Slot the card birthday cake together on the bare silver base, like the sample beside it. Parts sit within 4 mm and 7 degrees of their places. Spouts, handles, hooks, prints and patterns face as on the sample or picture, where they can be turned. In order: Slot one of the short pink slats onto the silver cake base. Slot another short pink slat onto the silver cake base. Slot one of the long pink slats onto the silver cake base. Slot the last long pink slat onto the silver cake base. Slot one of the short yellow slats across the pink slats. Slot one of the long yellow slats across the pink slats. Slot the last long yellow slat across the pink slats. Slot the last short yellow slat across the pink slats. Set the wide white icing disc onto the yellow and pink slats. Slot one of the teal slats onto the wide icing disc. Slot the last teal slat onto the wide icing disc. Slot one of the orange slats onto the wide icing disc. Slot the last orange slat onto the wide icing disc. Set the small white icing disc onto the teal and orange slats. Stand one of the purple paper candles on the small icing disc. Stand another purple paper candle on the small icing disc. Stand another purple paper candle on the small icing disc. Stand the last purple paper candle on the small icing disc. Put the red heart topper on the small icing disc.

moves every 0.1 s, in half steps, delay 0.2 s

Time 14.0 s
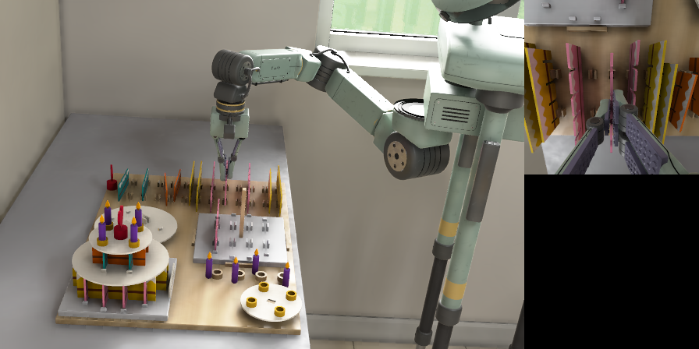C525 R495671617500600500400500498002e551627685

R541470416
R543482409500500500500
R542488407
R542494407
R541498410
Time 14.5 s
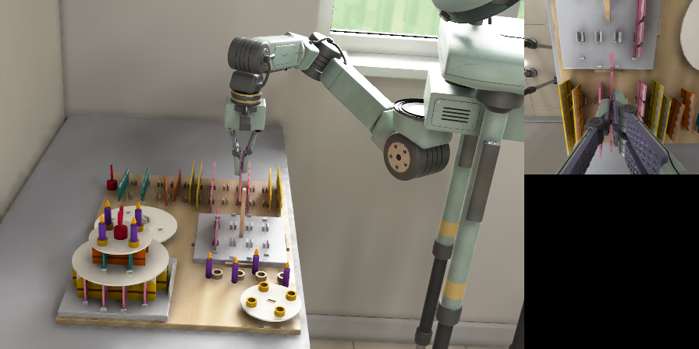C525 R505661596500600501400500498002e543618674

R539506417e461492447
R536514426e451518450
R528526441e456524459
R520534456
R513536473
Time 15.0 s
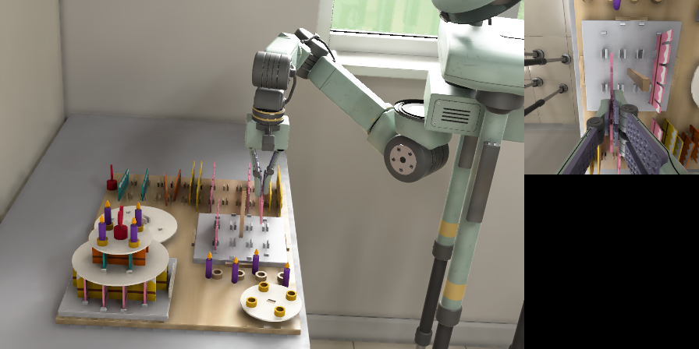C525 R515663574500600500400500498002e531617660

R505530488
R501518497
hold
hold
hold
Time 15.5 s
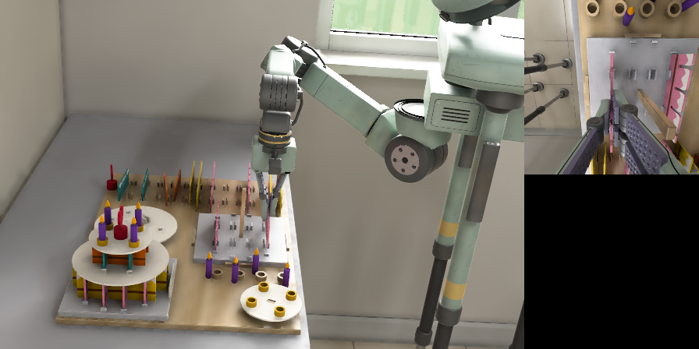C525 R518670569500600500400500498002e529619658

R498502501
R497506499
R499508498
R500510500
R500510500
R500510500
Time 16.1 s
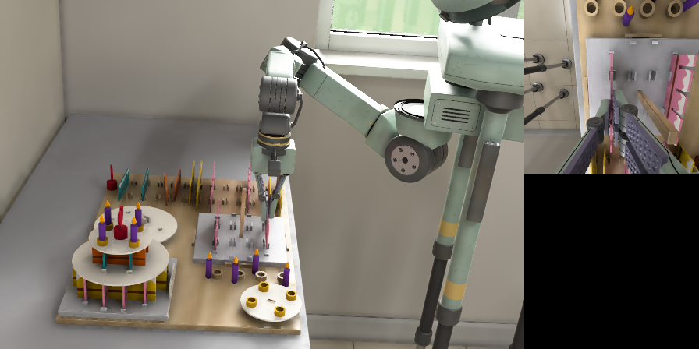C525 R517671569500600500400500498002e528619658

R500510500
R500510500
R500508500
hold
hold
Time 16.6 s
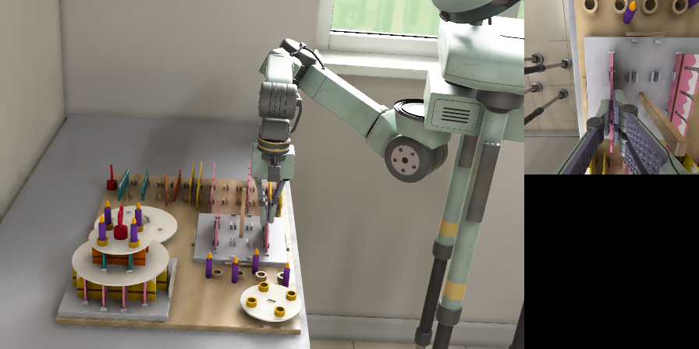C525 R517674569500600500400500498002e528620658

R500502500500500500510
R500502500500500500503
hold
hold
hold
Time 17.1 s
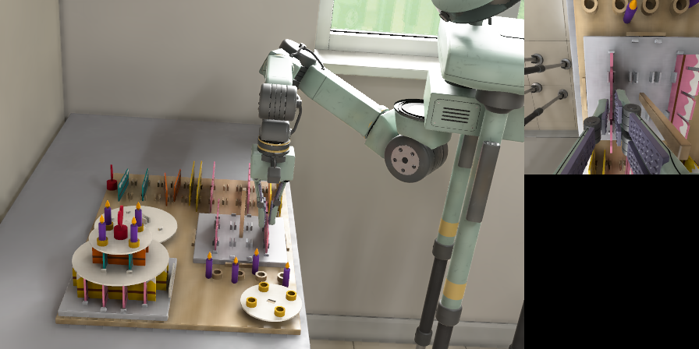C525 R517675569500600500400500498008e528621658

hold
R501474502
R498452507
R492444536
R486450569500502500510
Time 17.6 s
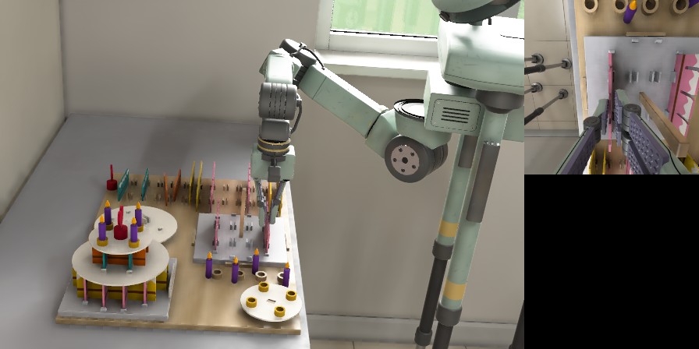C525 R517673569500600500400500498008e529620658

R481474592
R479496599
R476508604
R478512605
R479514601e562518556
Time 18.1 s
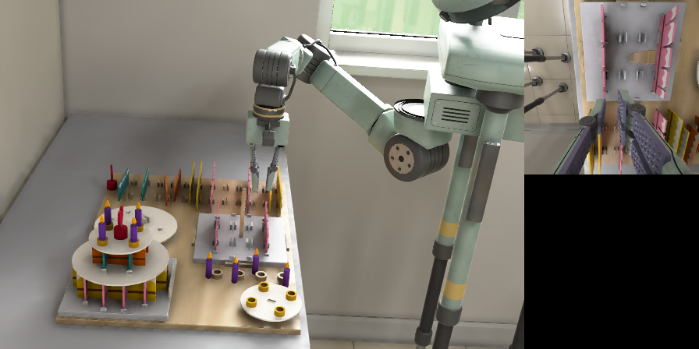C525 R513663590500600499400500498018e542623676

R481514588502502499500e564496545
R486510563e547494529
R490506541
R494504521
hold
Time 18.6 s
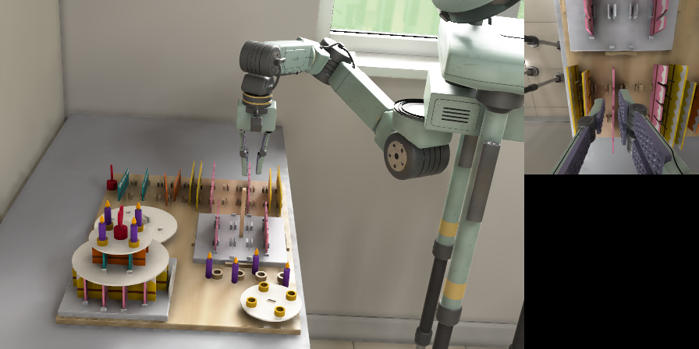C525 R508666611500600499400500499018e554625687

hold
hold
hold
R500516500
R501534502
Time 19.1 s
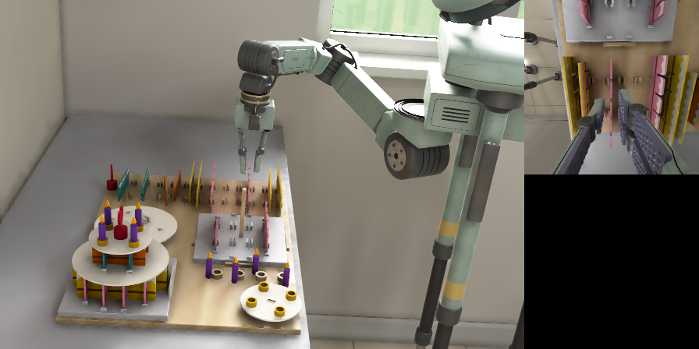C525 R507667614500600500400500499018e556626688

R501542502
R500540500
R502532499
R500518500
R500508500
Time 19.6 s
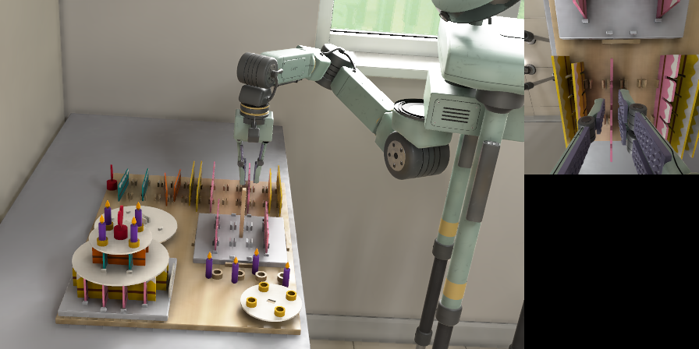C525 R508676614500600500400500499018e556631689

hold
hold
R500500500500500500482
hold
hold
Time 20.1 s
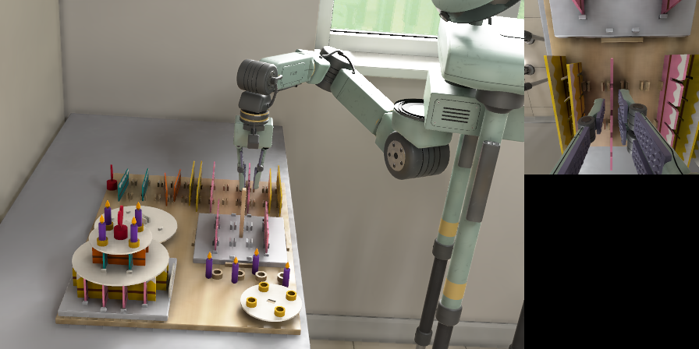C525 R508677614500600500400500499017e556631689

hold
hold
hold
hold
hold
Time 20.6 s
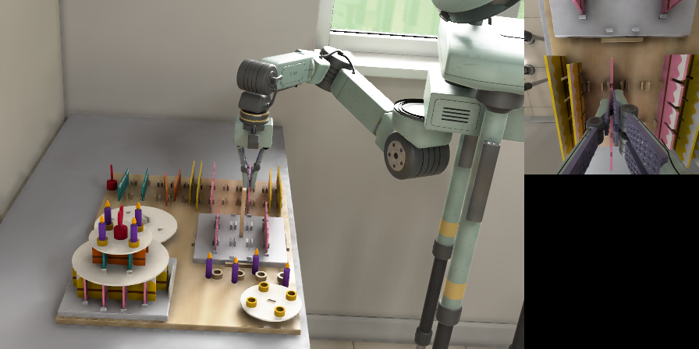C525 R508677614500600500400500499002e556631689

hold
hold
R500478500
R499452498
R500424494
R498408486
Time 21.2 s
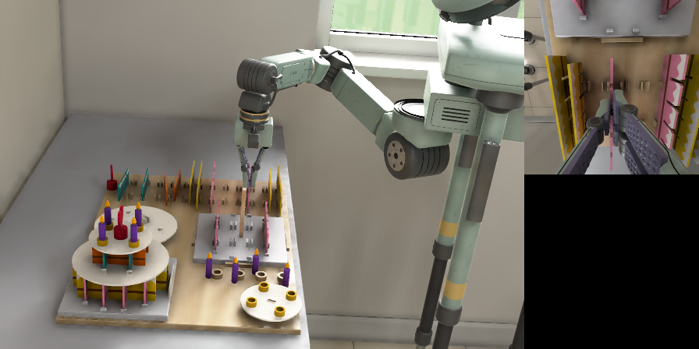C525 R508674614500600500400500499002e556629689

R495406472
R494412454
R492426433
R489444418
R485466406500498500500
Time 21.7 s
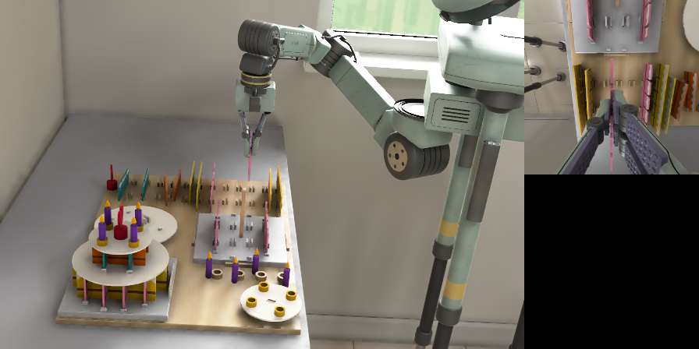C525 R507651606500600500400500499002e550615678

R484484402
R485494398e440490422
R487500399e434510422
R488512407
R488524422
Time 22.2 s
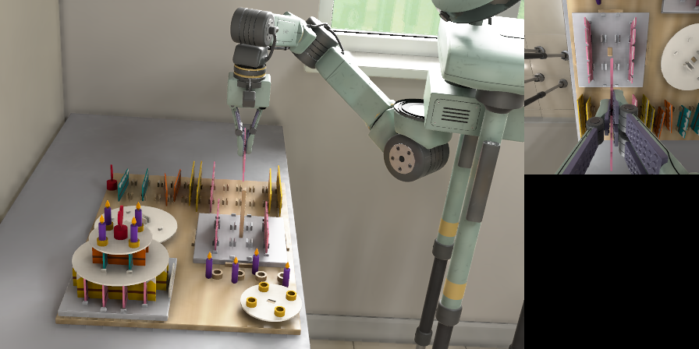C525 R503644581500600501400500498002e534609658

R490538442
R493550458
R497558478498498501500
R500560492
R499564498
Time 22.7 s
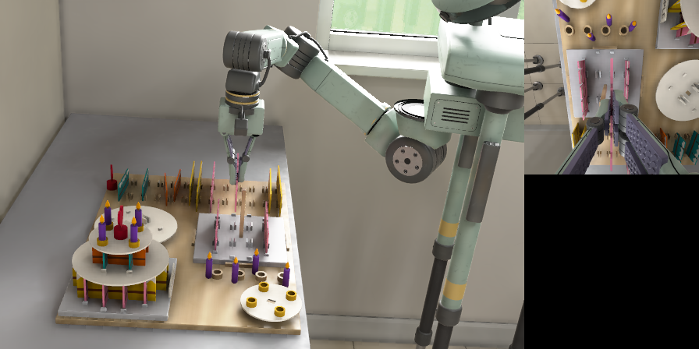C525 R501653563500600501400500498002e527612647

R498562501
R501552502
R501538502
R500520500
hold
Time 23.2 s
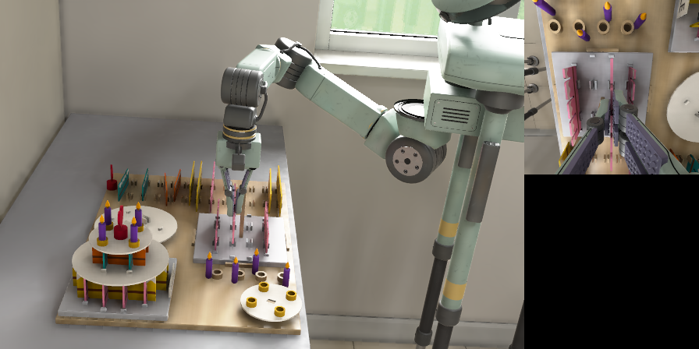C525 R500668563500600500400500498002e525618649

hold
hold
R500502500
R500506500
R502508499
R502510499500502500500
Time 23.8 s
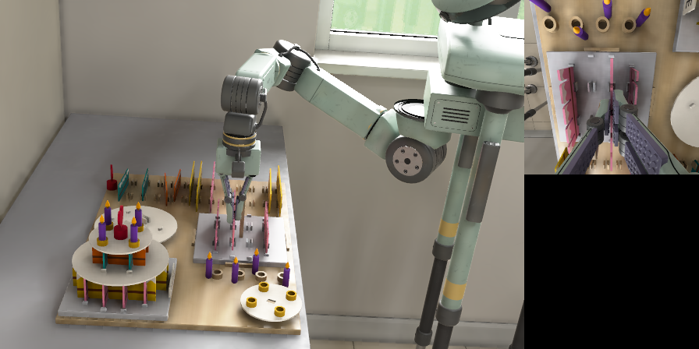C525 R500671563500600500400500498002e524619650

R500510500
R500510500
R500510500
R500510500
hold
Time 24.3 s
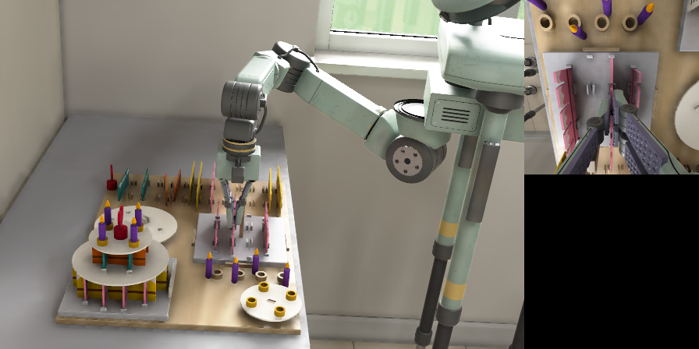C525 R501674563500600500400500498002e524620650

R500504500
hold
hold
R500500500500500500510
R500500500500500500503
hold
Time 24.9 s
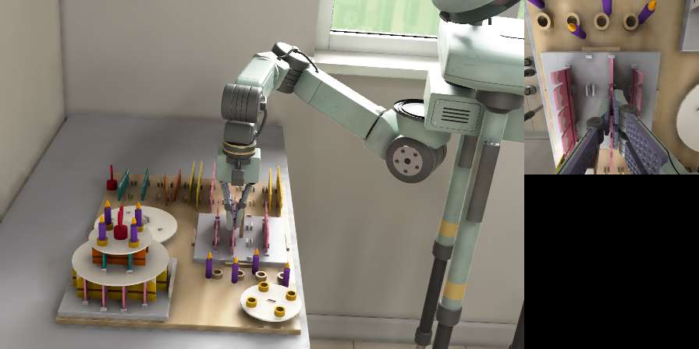C525 R501674563500600500400500498005e524621650

hold
hold
hold
hold
hold
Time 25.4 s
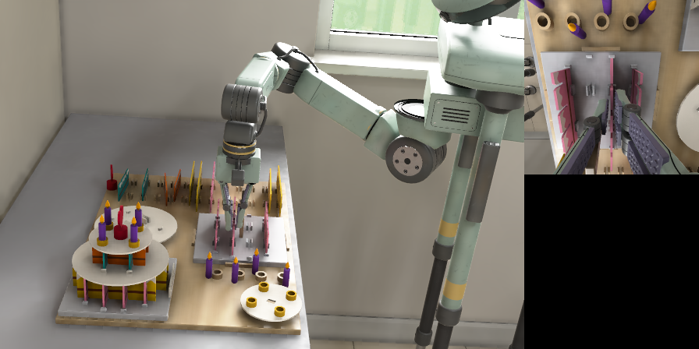C525 R501674563500600500400500498008e524621650

hold
hold
hold
hold
hold
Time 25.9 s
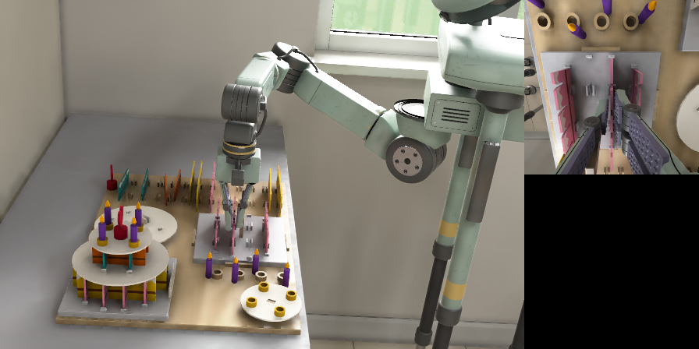C525 R501674563500600500400500498008e524621650

hold
hold
hold
hold
hold
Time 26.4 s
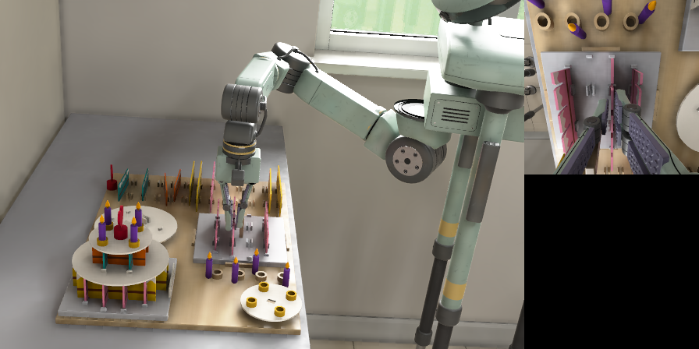C525 R501674563500600500400500498008e524621650

hold
R500480500
R500454500
R500426500
R501410502
R498404507
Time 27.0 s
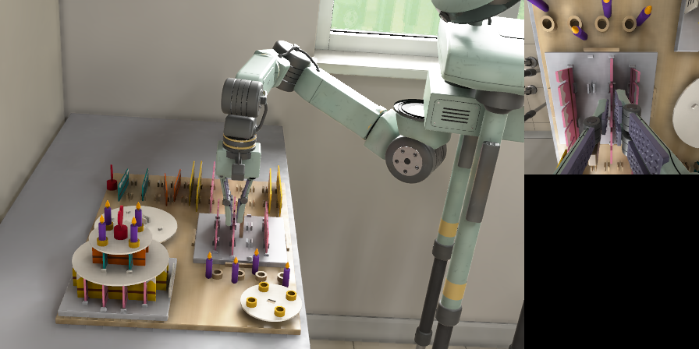C525 R501668563500600500400500498008e525617649

R495412518500500500510
R486442548
R476480579
R471512595
R471526595
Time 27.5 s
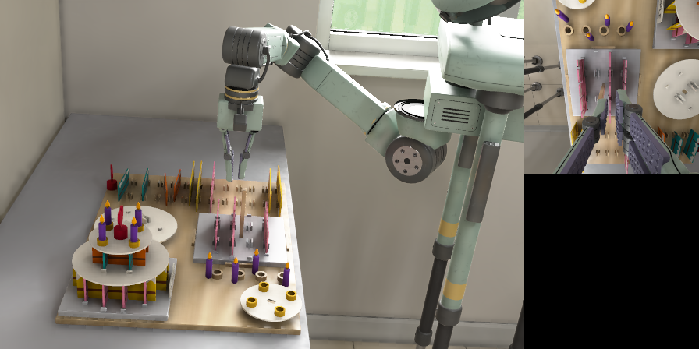C525 R499647570499600500400499498017e530611654

R474534590502498499500
R472536591
R475538587
R476540579
R480540565
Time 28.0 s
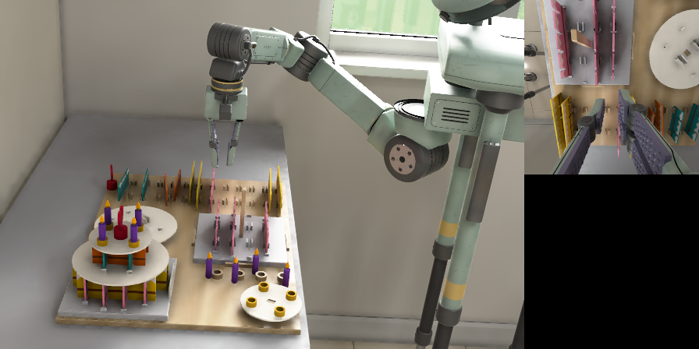C525 R491655595500600500400500498018e538620670

R484538551
R491536532
R495530516
R498516507
hold
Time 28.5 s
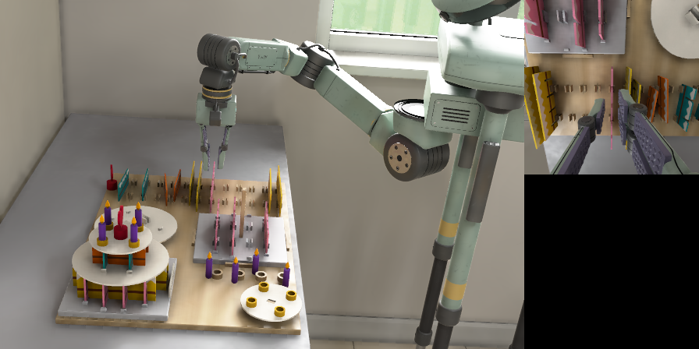C525 R487665609500600500400500498018e542627678

R500500500
hold
R500502500
R502516499
R502532499
R500542500
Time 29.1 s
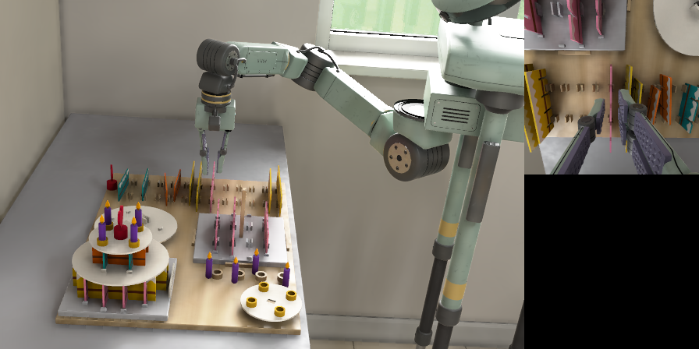C525 R487667610500600500400500498018e542628678

R500540500
R500532500
R500520500
hold
hold
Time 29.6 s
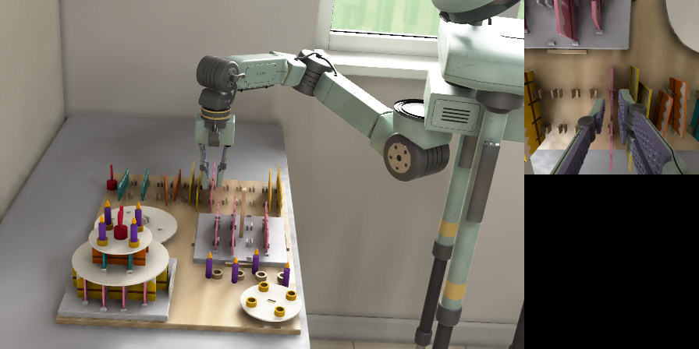C525 R487677610500600500400500498018e542632680

R500500500500500500482
hold
hold
hold
hold
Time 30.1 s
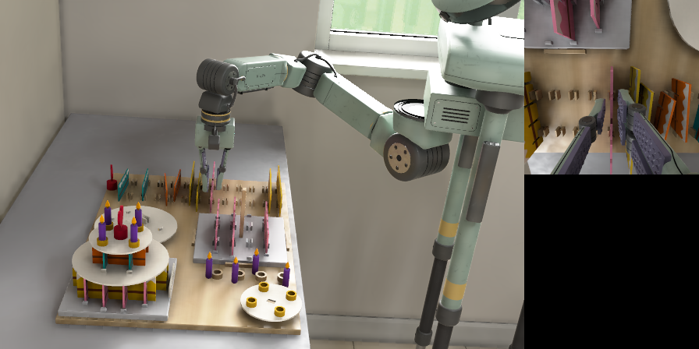C525 R487677610500600500400500498010e542632680

hold
hold
hold
hold
hold
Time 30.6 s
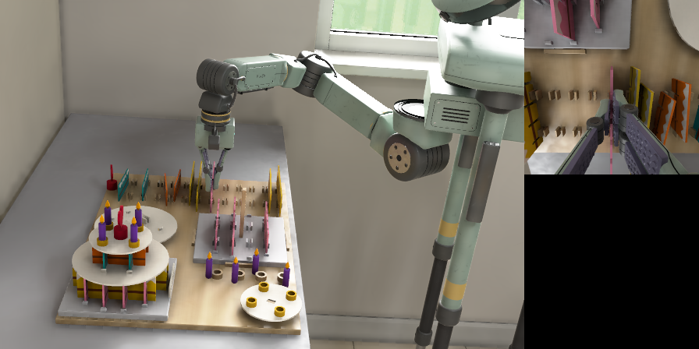C525 R487677610500600500400500498002e542632680

R500476500
R503450495
R511430476
R520420456
R526422437
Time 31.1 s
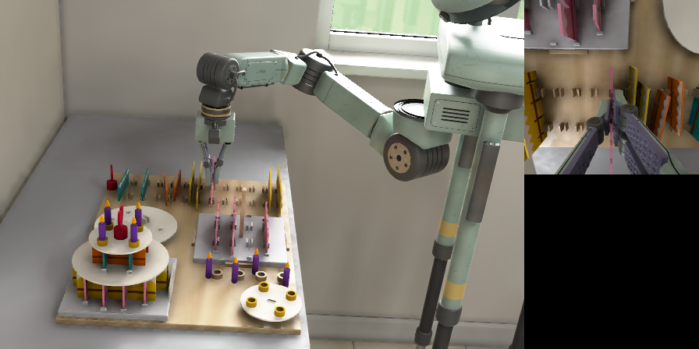C525 R487670609500600500400500498002e541628678

R532434427
R535442418
R536448415
R538450413
R540452414
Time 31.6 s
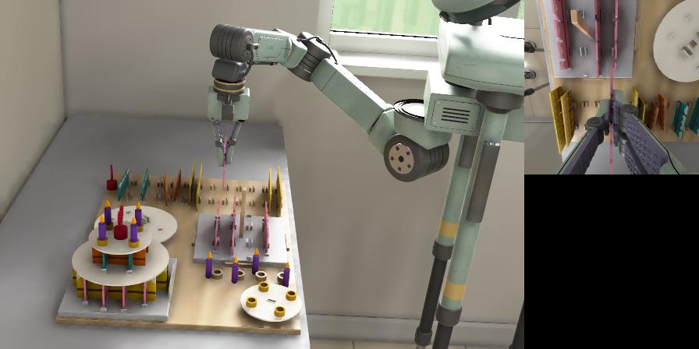C525 R495652590500600501400500498002e536615665

R540460412
R536474415
R532500427e465508448
R524526444e461532464
R514548464
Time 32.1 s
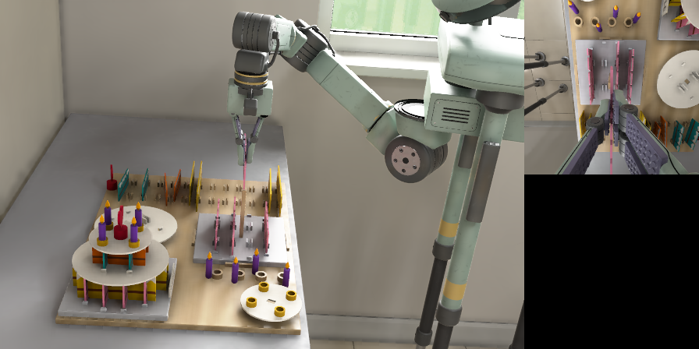C525 R506642567500600501400500498002e530608648

R509558481
R504562492
R501566497
R500568500
R501564502
